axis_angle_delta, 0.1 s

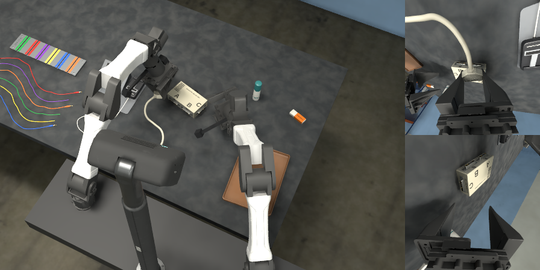R 547 80 89, 60 57 -56, 27 52 81, 75. L 497 257 114, 15 -30 -94, 25 93 -26, 39. Camera -383 -297 1634, 46 20 -87, 43 -90 2

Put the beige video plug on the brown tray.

right position: -1.1 -4.5 2.7; rotation: 0.01 -0.03 -1.00 4.0
left position: 0.0 -0.1 0.0; rotation: 0.08 -0.13 -0.99 0.6; gripper: 3.5
